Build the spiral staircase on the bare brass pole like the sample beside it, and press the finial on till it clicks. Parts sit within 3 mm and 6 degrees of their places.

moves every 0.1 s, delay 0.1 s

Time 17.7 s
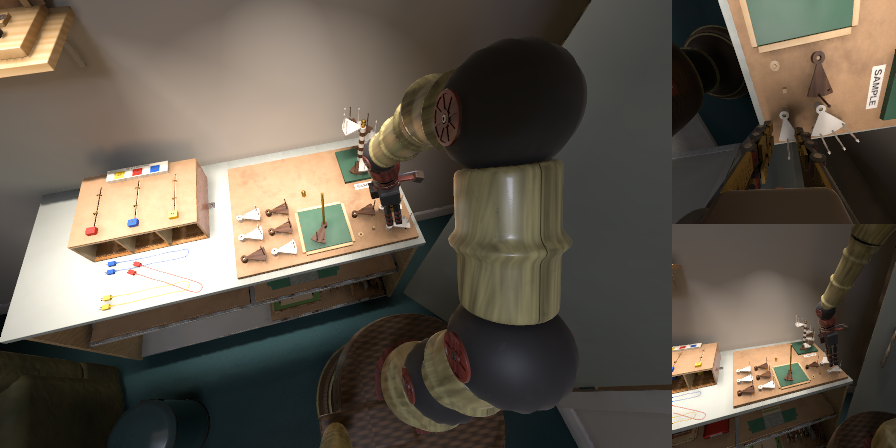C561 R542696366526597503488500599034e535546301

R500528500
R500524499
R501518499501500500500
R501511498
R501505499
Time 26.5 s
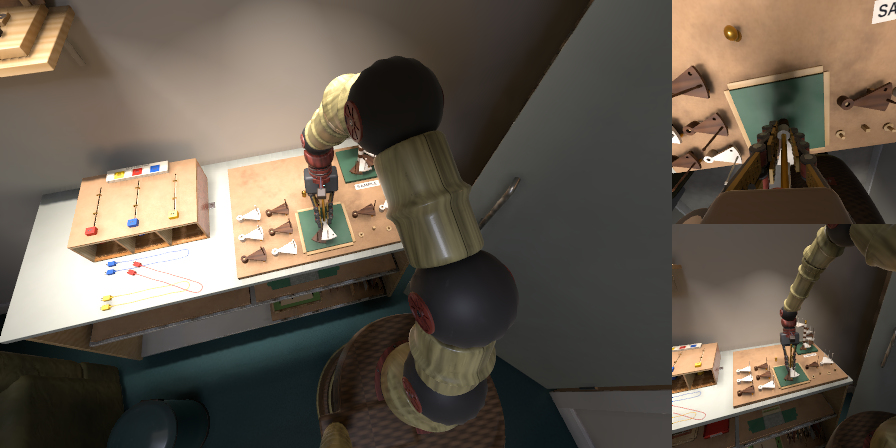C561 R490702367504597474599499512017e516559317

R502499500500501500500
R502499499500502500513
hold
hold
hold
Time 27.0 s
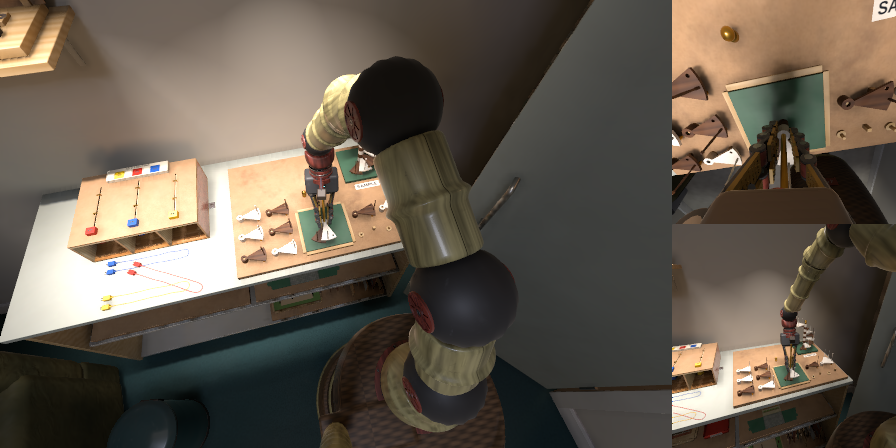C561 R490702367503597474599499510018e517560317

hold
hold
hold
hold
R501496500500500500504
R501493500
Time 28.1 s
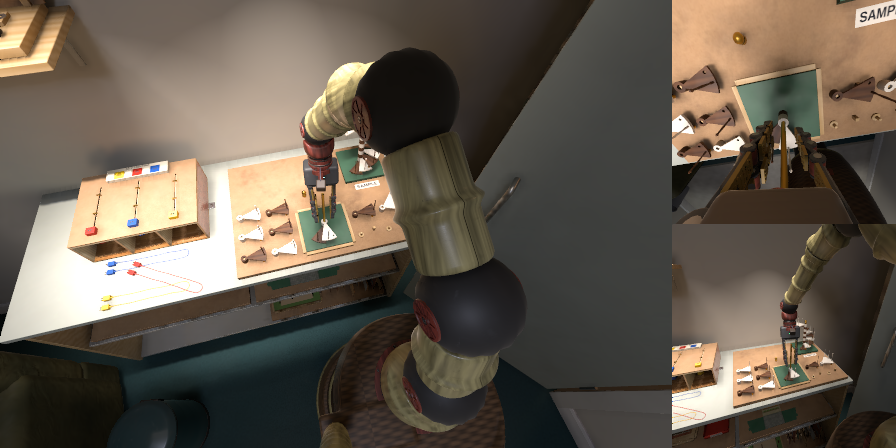C561 R490688367503597475599499510034e519552310

R501448500
R500448499
R498449498499498500500
R492455495500493500500
R484464491500487500500
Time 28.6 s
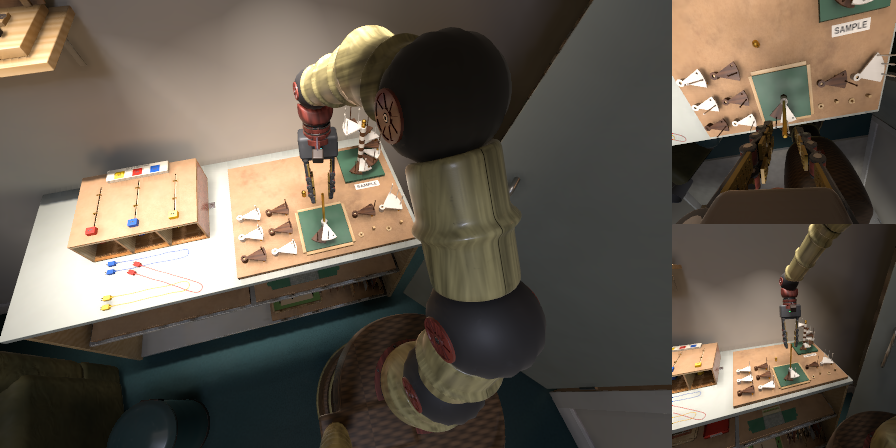C561 R488662366504597475599500514034e523543300

R473475485499479500500
R464485481499473500500
R458493478500469500500
R456497476500467500500
R456501475499466500500
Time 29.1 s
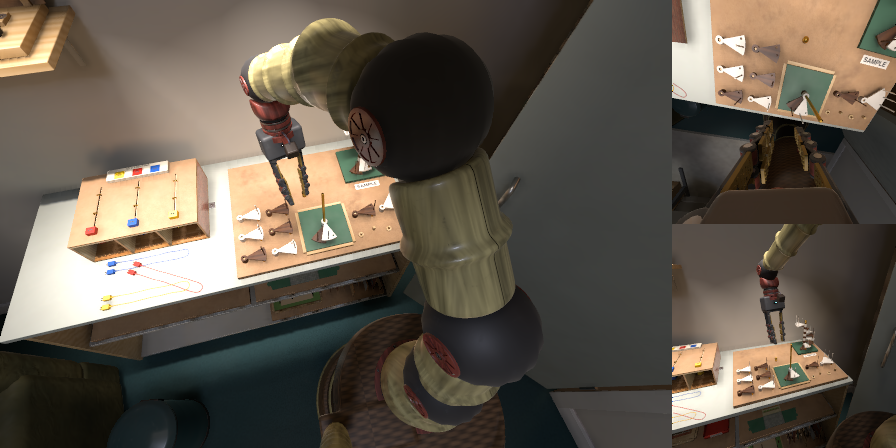C561 R469655357516597480580499560034e514542294

R455505475499465501500
R455515476500466501500
R456525475500466501500
R456536475500466501500
R457543476500467501500
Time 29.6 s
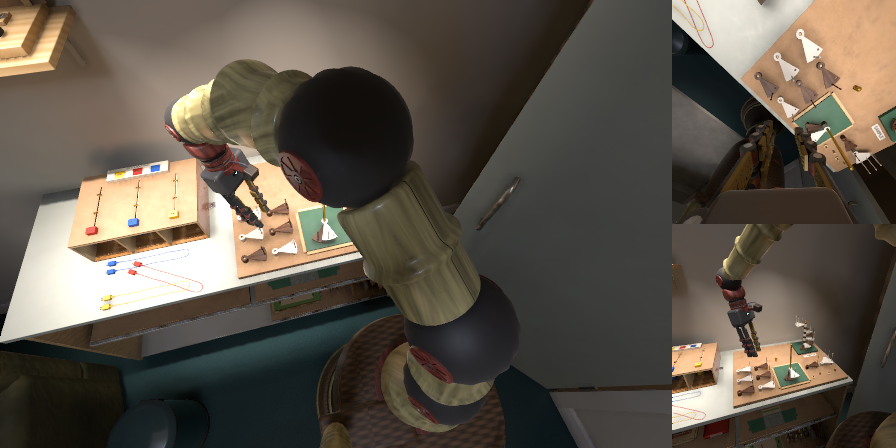C561 R445666344525596493529500596034e499548290

R462547479500471501500
R468545482500475501500
R479537487500483501500
R489527492500490501500
R496515497500495502500
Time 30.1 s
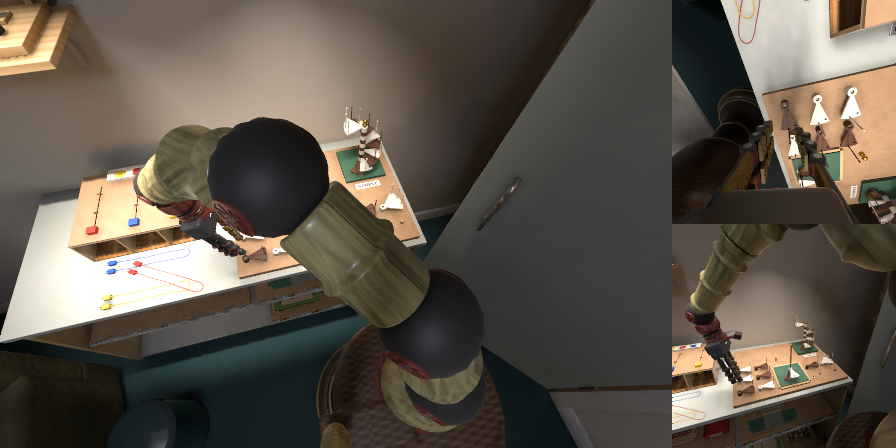C561 R430688336527596503488500599034e485557290

R500507499
hold
hold
hold
hold
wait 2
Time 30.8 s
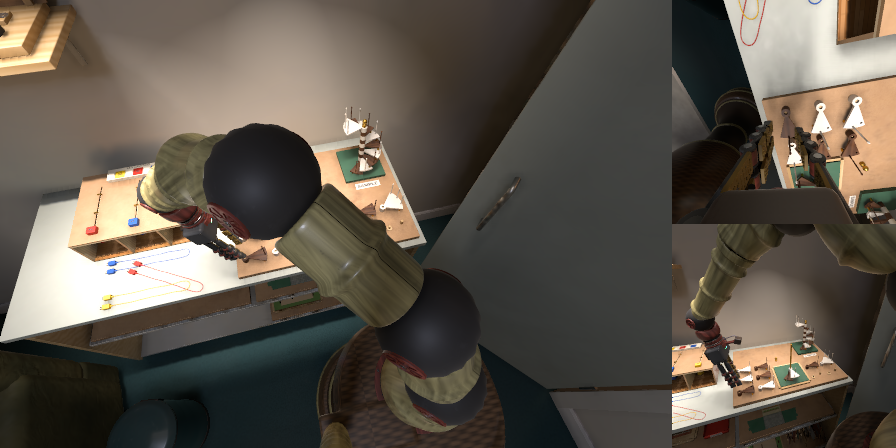C561 R430690336526597503488500599034e484558290

R502501500
R502506500
R501514501
R500521502
R501527502
R501528501
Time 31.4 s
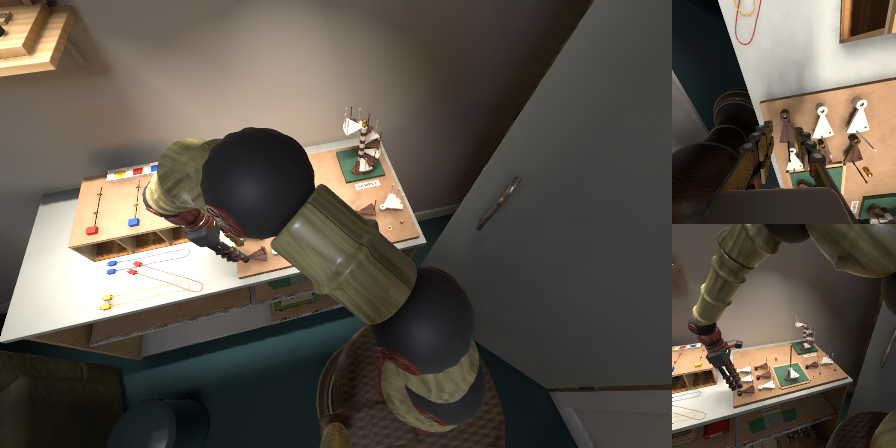C561 R430697337526597503488500599034e480563293

R501524500
R501517500
R502510499
R501505499
R501501499
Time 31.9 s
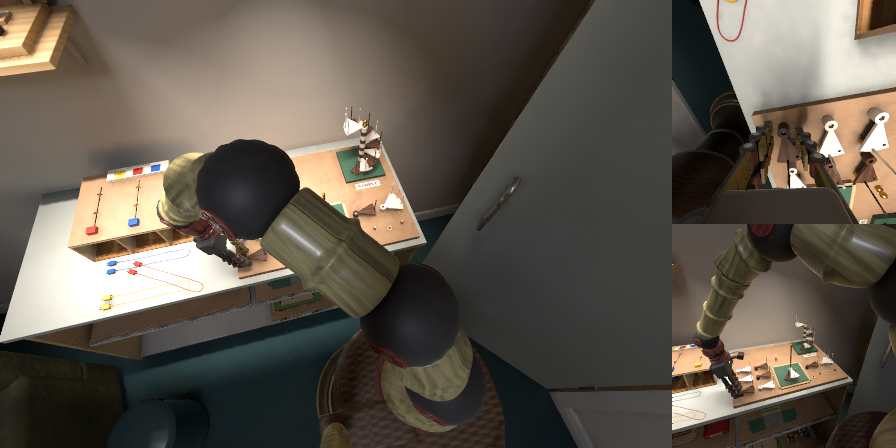C561 R430708337526597503488500599034e477568295

hold
R501498499500501500466
hold
R501499499500500500500
hold
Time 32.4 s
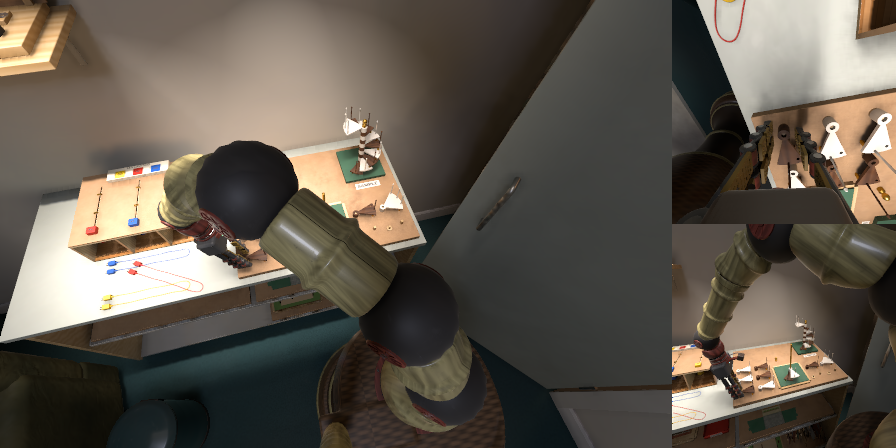C561 R430708337526597503489500599032e477568295

R502498499
hold
hold
hold
hold
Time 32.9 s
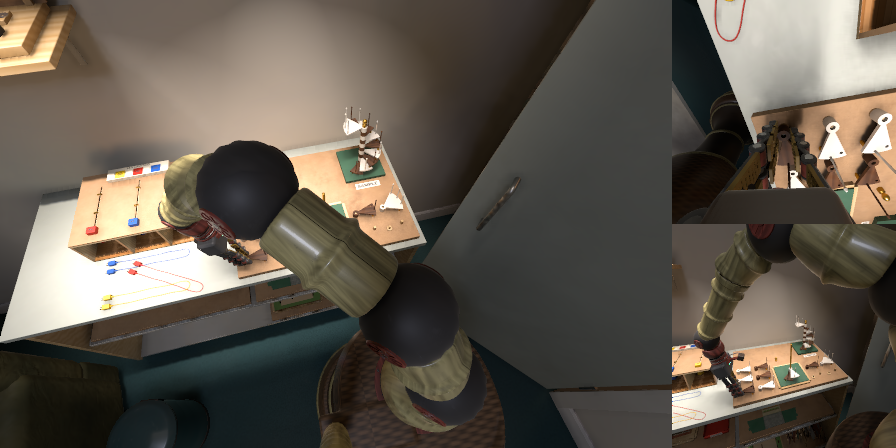C561 R430708337526597503489500599018e477568295

hold
R501497499
R501494499
R501485499
R502476500
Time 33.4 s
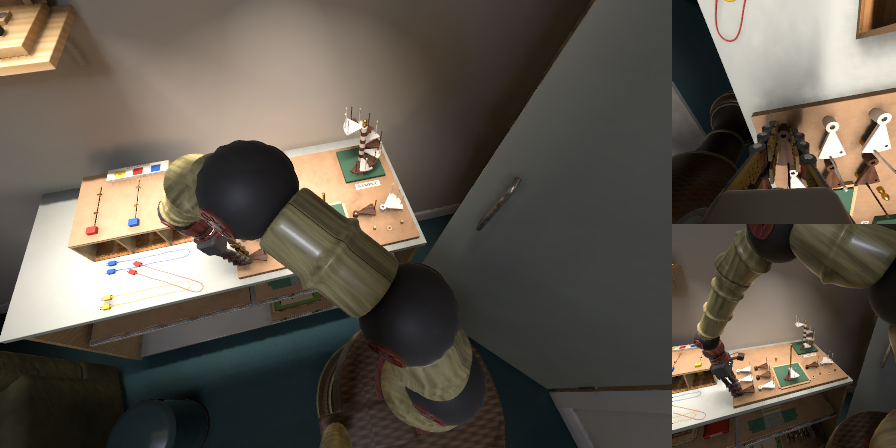C561 R430707337526597503489500599017e478567294

R504465500500501500500
R507457502500503500500
R515451505500507500500
R524449508500511499500
R534448512500515499500
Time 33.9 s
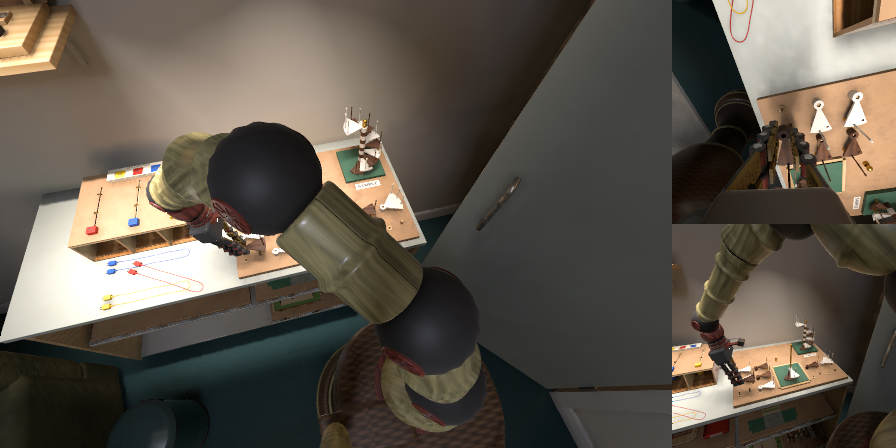C561 R434687339525597501495500600017e489555291

R542449515499519499500
R547451517499521500500
R548453518500521499500
R549461518500522499500
R549470517500522499500
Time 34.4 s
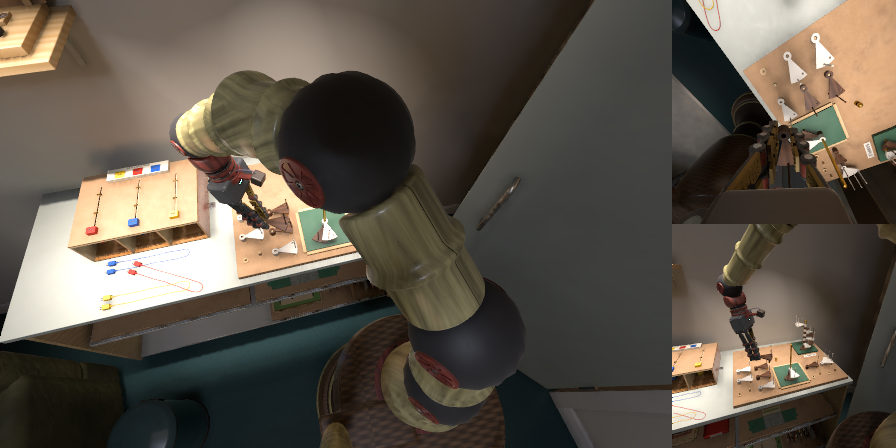C561 R456662347524597492530500595017e508543289

R549481517500522499500
R548489517500522499500
R548496517500521499500
R547498517500520499500
R542499515500518499500
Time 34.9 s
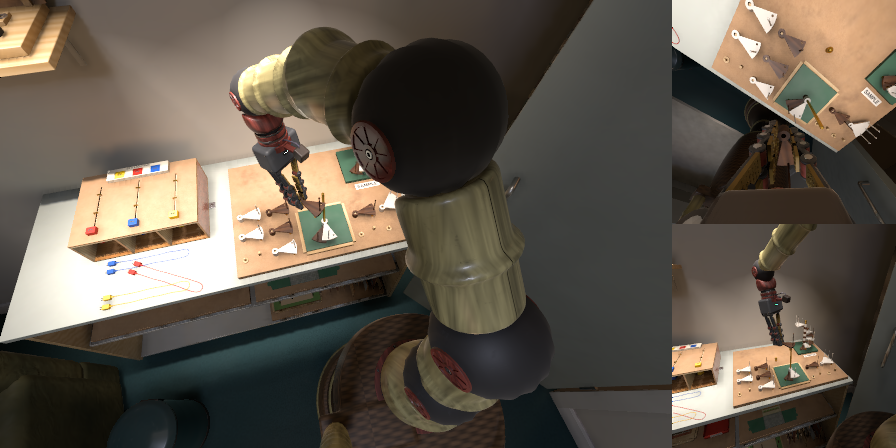C561 R480655357519597483564501576017e520540291

R534499512500515499500
R523500507501510499500
R514500504501506499500
R507502501
R503504500500501500500
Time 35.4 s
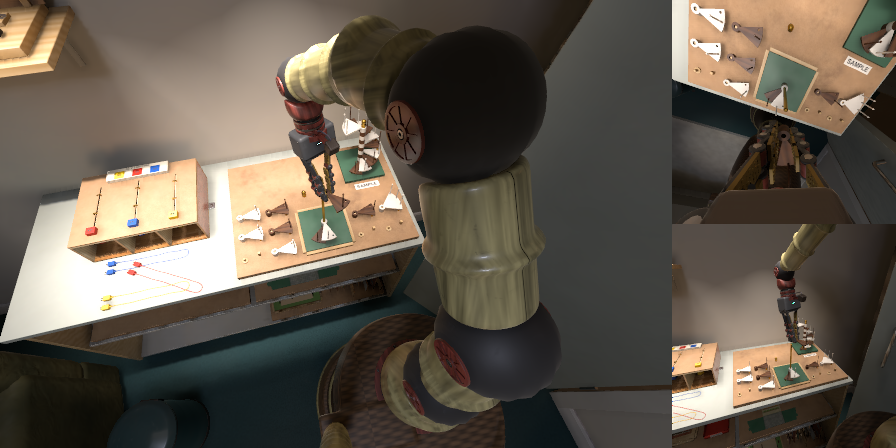C561 R493656362516597480579500561017e524540293

hold
R502500499
hold
hold
hold
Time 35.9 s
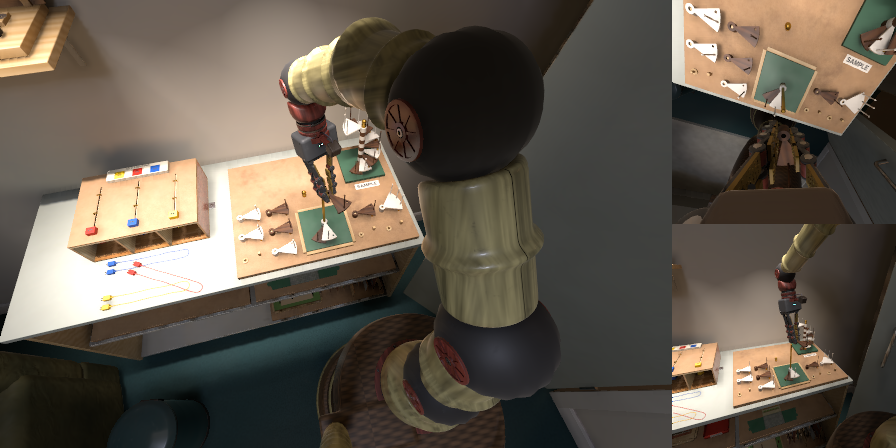C561 R493658362516597479579500561017e524540293

hold
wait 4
R501499500
R499499502
R497500505
R495500508
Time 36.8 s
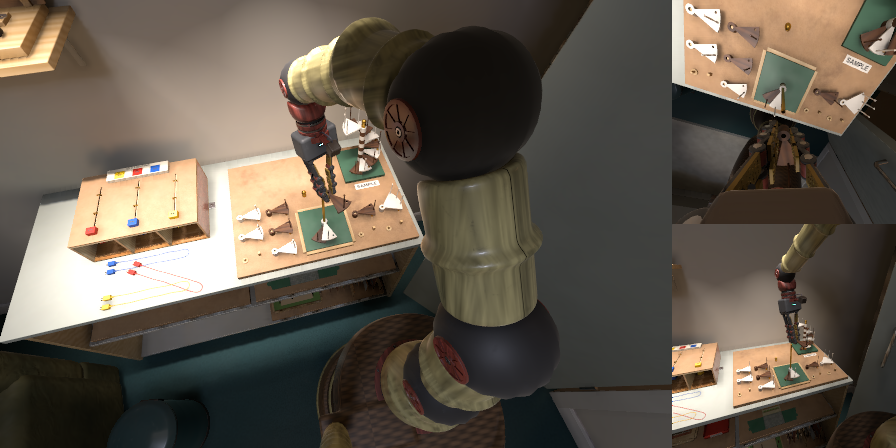C561 R493658363516597479579500561017e523541295

R494501509
R494502509
R497503506
R499502503501500501500
R501501500
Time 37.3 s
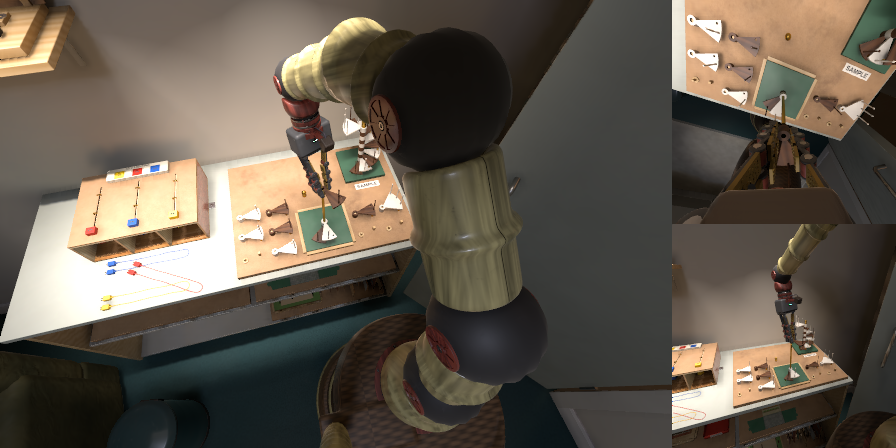C561 R490660367516597479579500561017e521543298

R501501499
R501501499
R501502499
R501502499
R501503499
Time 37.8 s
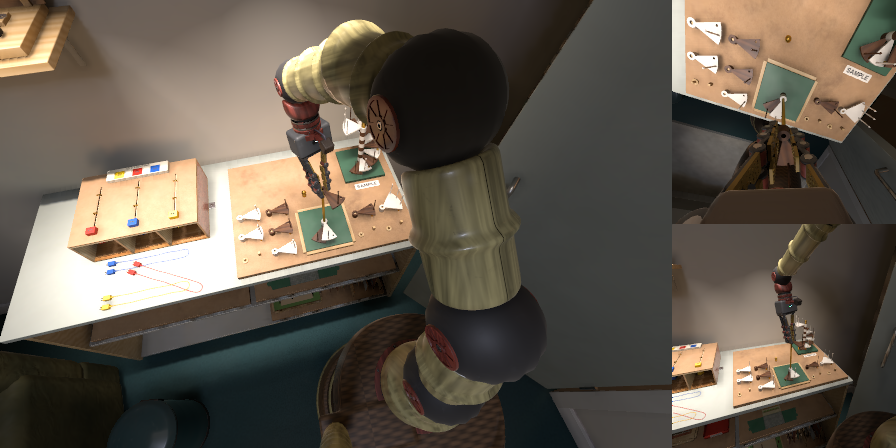C561 R490661367515597480579500561017e521543299

R502503499
R502504499
R501505499
R501508499
R501517499
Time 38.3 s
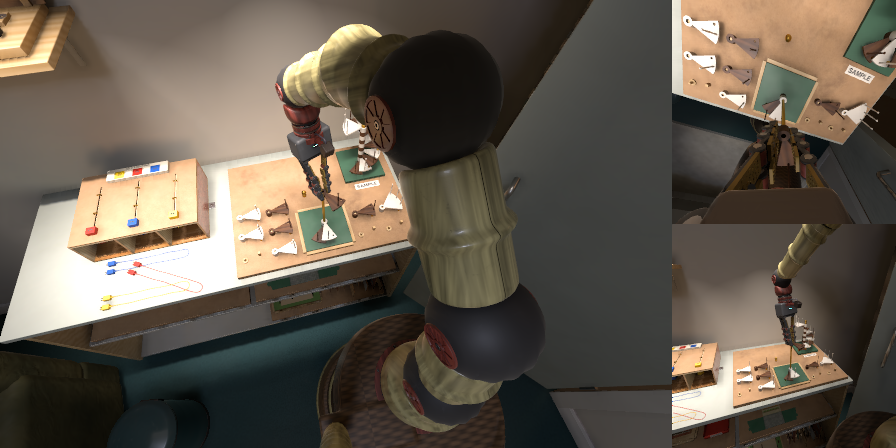C561 R489664367515597480579500561017e520544300

R501526499
R501533499
R501535499
R502536499
R502536499
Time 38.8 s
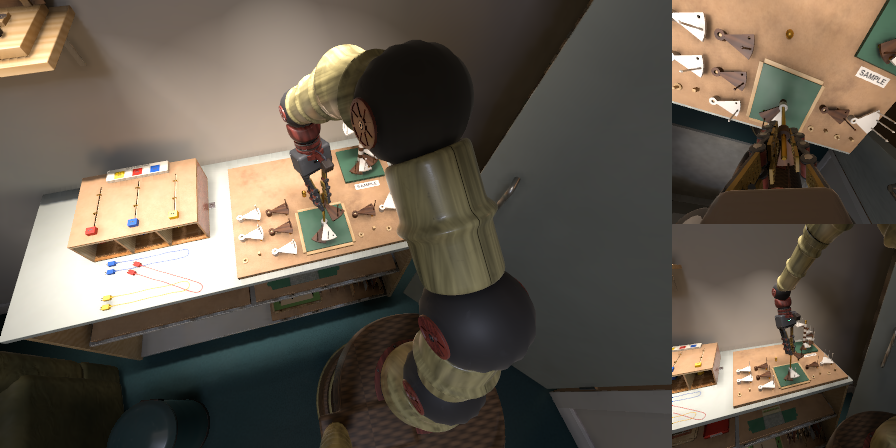C561 R489680367516597479579500561017e517551307

R502533499
R501529499
R501520499
R501512499
hold
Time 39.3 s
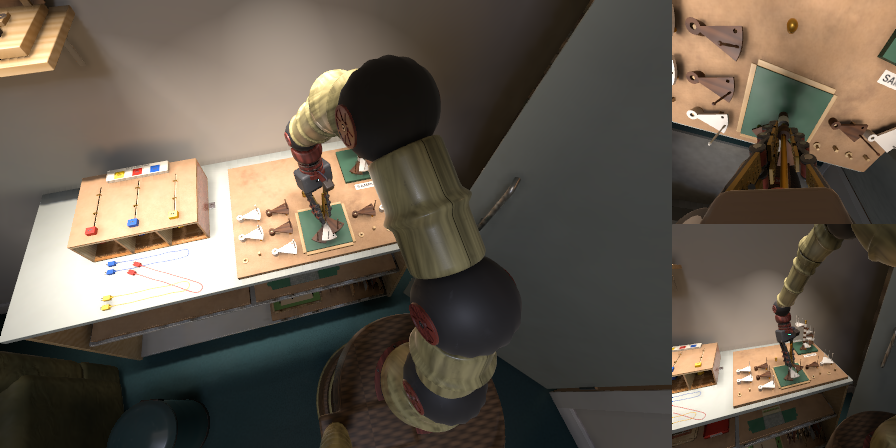C561 R490696367516597480579500561017e514557313

R501499499
hold
hold
R501499499
R501500499
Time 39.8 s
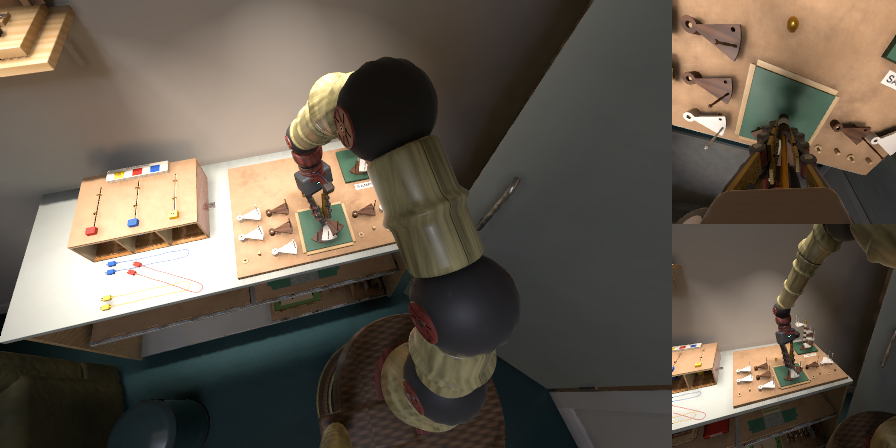C561 R490697367515597480579500561017e514557313

R501501499
R501501499
R501501499
hold
R501499500500501500500
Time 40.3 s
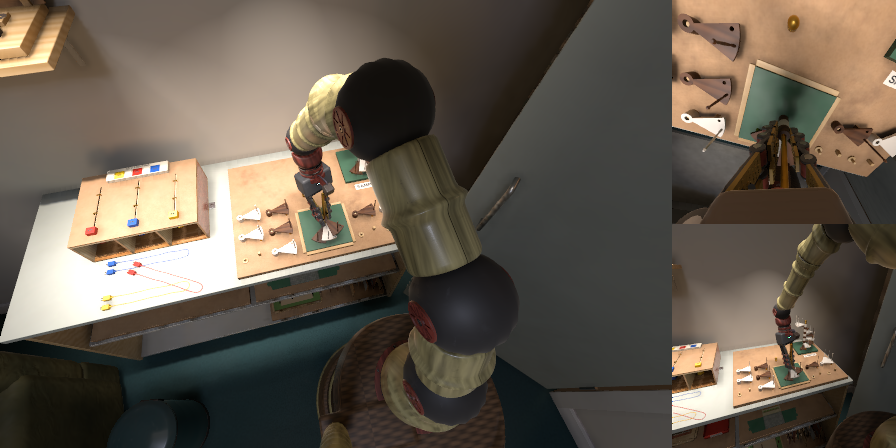C561 R490698367515597480579500561017e513558313

R502499500500502500513
R502499499500502500500
hold
hold
R501498499
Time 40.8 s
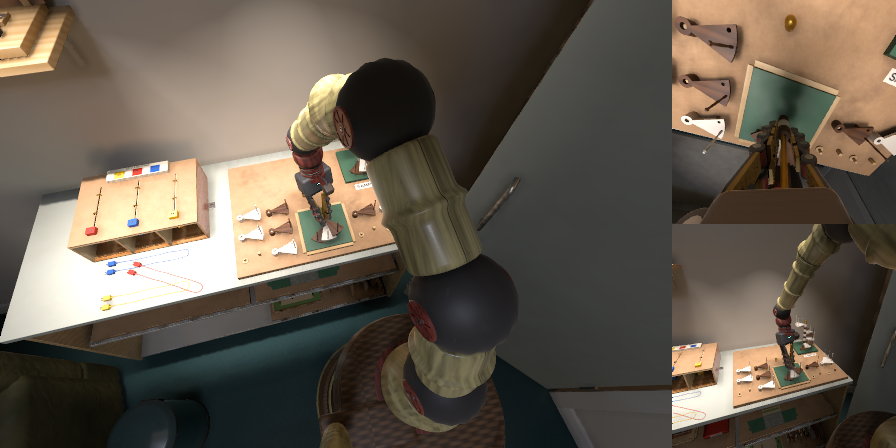C561 R490698367515597479581500559023e513558314

hold
hold
hold
R501496499500500500504
R501491499
R501480500
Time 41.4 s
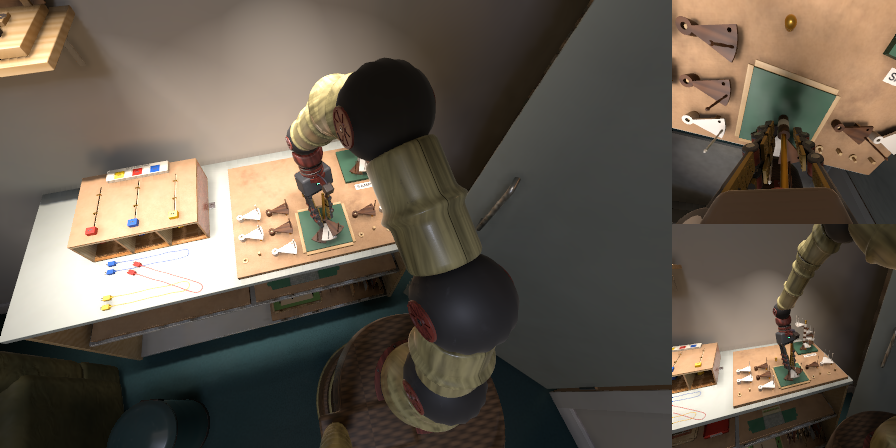C561 R490697367515597479581500559030e514557313

R501467500
R502454499
R502446498
R500442498500501500500
R498443497500504500500
